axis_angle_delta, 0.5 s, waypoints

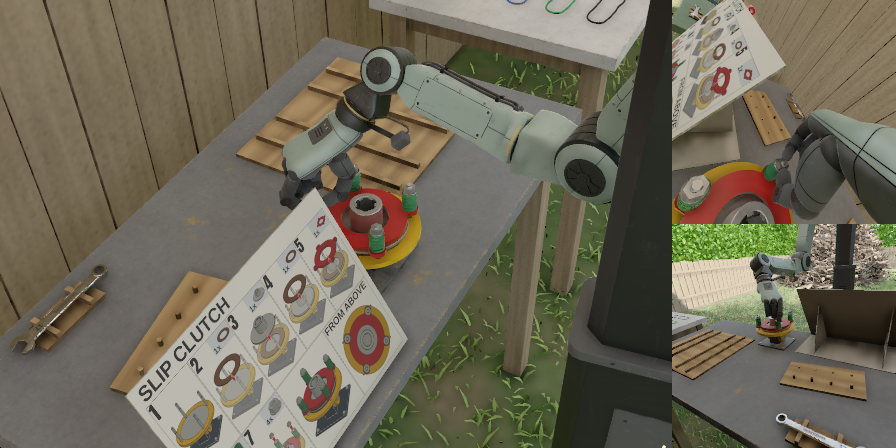R 117 575 141, -3 5 -100, -60 80 6, 5, tips 19 37 130, 24 70 131, 8 54 75, -13 51 67. Base. Camera -866 82 1149, 66 31 -69, 37 -93 -6

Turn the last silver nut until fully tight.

position: 0.2 -0.1 -0.2; rotation: 0.03 0.01 -1.00 9.4; gripper: 0.0; thumb: 0.8 2.8 -1.8; index: 0.5 -2.3 -1.5; middle: 0.0 0.0 0.1; ring: 0.0 0.0 0.0
base: 0.0 0.0 0.0
